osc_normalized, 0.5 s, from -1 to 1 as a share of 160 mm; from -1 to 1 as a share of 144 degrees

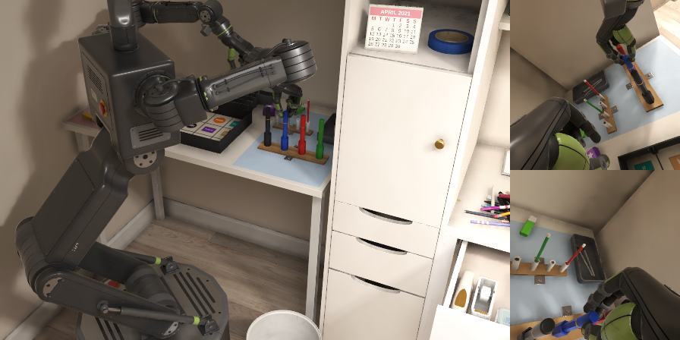R 491 -34 141, 0 0 -100, 100 -4 0, 9, tips 15 34 125, 24 58 126, 6 57 126, -10 40 66, -21 39 59. L 454 184 194, -1 -1 -100, -71 70 0, 8, tips 15 -30 124, 15 -63 125, 7 -43 74, -9 -40 66, -21 -39 59. Base. Camera -402 -1419 1006, 41 73 -55, 87 -49 0

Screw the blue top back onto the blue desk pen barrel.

[0.005, 0.008, -0.007, 0.001, -0.002, -0.439, 1.00, 0.015, 0.088, -0.032, -0.006, -0.038, -0.015, 0.001, -0.038, -0.020, 0.000, 0.000, -0.034, 0.009, 0.000, -0.030, 0.000, 0.003, -0.001, 0.000, 0.000, 0.000, 0.85, 0.000, 0.000, 0.000, 0.000, 0.000, 0.000, 0.000, 0.000, 0.000, 0.000, 0.000, 0.000, 0.000, 0.000, 0.000, 0.000, 0.000, 0.000]
